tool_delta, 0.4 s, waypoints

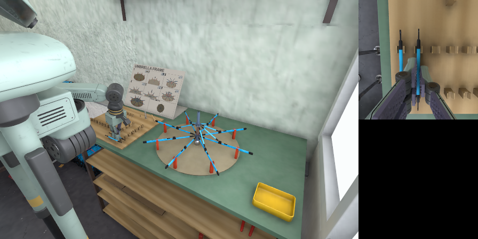R -321 531 770, -17 98 12, 54 -1 84, 3. Base. Camera 562, 0 50 87, 100 1 0

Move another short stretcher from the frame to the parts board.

R500500500500500500515 B500500500
